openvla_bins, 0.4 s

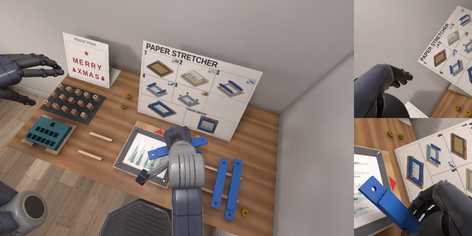R 2 97 573, 18 39 90, -34 -84 43, 26, tips 15 26 124, 21 67 126, 3 67 126, -12 62 122, -28 62 109. L -347 -82 443, 21 2 98, -71 69 14, 96, tips 15 12 123, 21 -106 124, 4 -106 125, -13 -107 122, -28 -104 102. Base. Camera 1470, 4 -47 -88

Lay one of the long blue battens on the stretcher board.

101 112 146 126 154 177 29 129 131 127 128 128 128 129 127 127 128 127 127 128 128 128 128 128 128 128 128 128 255 128 128 128 128 128 128 128 128 128 128 128 128 128 128 128 128 128 128
